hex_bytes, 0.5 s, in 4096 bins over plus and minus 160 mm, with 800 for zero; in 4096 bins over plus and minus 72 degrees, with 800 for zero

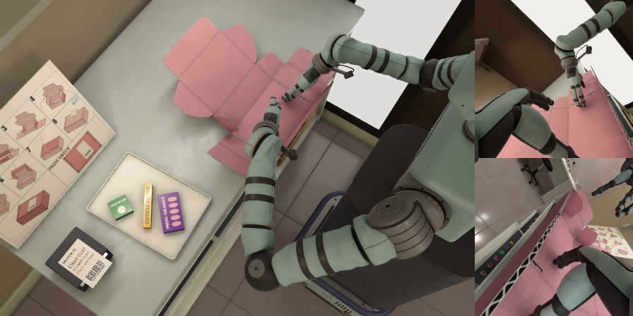R 216 1329 803, -25 95 21, -72 -4 -69, 81, tips 12 -10 103, 18 86 105, 4 89 105. L 122 1205 628, 4 95 30, -18 31 -94, 81, tips 13 11 103, 18 -89 104, 3 -90 105. Base. Camera 2162, 2 92 39, 100 -2 0

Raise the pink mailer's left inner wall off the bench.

7FA7FD8068008008001F380080080080080080080080080078071CC9D6A871E927000800800800800800800800800800800800800
